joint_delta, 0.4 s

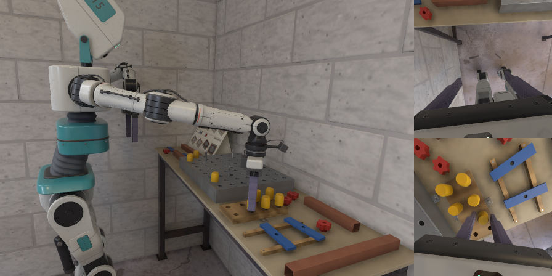R joints 79 60 -89 45 -88 80 -155, 501 -594 50, 0 0 -100, -64 -77 0, 43. L joints 113 32 -105 137 101 -74 101, 269 100 157, 0 0 -100, 0 -100 0, 128. Torso joints 389. Base. Camera -25 -1230 424, 47 86 -19, 88 -47 3

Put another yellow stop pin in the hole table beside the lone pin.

R500500500500500500500457
